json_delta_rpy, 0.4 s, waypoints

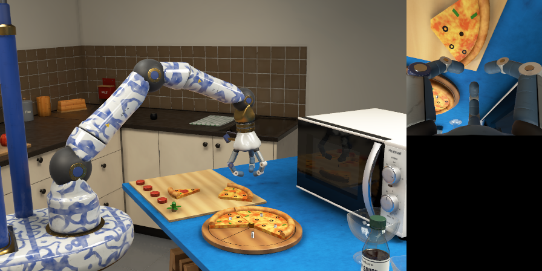R 636 25 86, 7 -4 -100, 97 -21 8, 37, tips 0 -27 132, 23 14 132, -23 13 132. Base. Camera -159 -1321 579, 41 88 -22, 90 -43 -2

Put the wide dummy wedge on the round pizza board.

{"arm": {"position": {"x": 8.2, "y": 34.9, "z": -34.1}, "rotation": {"roll": 2.5, "pitch": 13.9, "yaw": 9.6}, "thumb": {"thumb_x": 0.0, "thumb_y": -0.5, "thumb_z": 0.0}, "index": {"index_x": 0.2, "index_y": 0.0, "index_z": 0.0}, "middle": {"middle_x": -0.1, "middle_y": 0.0, "middle_z": -0.1}}}
